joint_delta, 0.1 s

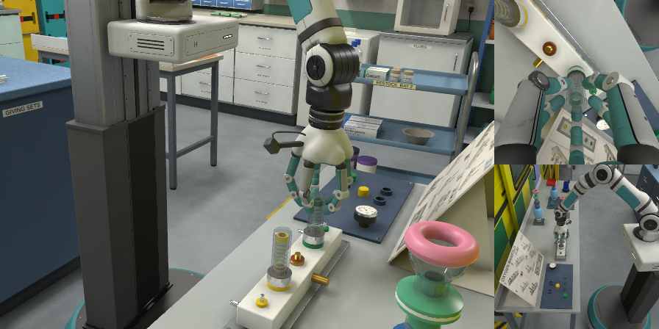R joints 30 50 96 0 34 -107, 544 -274 123, 0 0 -100, 22 98 0, 37, tips 0 -26 146, 26 -8 146, 15 21 147, -16 22 147, -25 -9 146. Torso joints 814. Base. Camera 720 -1065 515, -35 86 -38, 92 39 4

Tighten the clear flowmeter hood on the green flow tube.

R499500499498501297492t500505500i496501500m497496500r503496500l504502500
